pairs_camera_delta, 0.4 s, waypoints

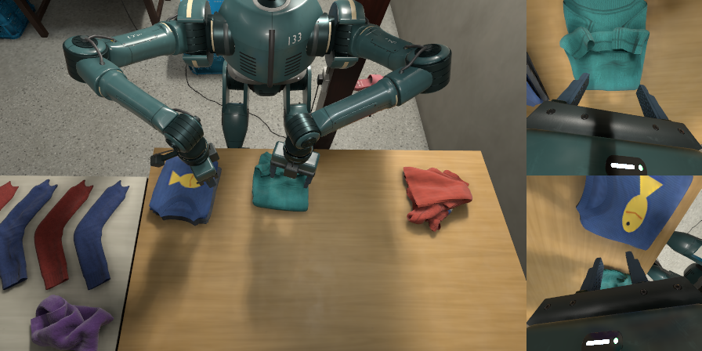R -144 0 804, 6 40 91, -46 -80 39, 40. L 73 7 847, -6 49 87, 95 30 -10, 85. Base. Camera 859, 2 -43 -90

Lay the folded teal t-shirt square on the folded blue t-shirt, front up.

R: position x=+29 y=+12 z=+3 rotation rx=+1.5 ry=+6.6 rz=+4.5 | L: position x=+29 y=+8 z=-17 rotation rx=-4.1 ry=+5.4 rz=+14.6 grip=-17 | base forward=+0 left=+0 turn_left=+0.0
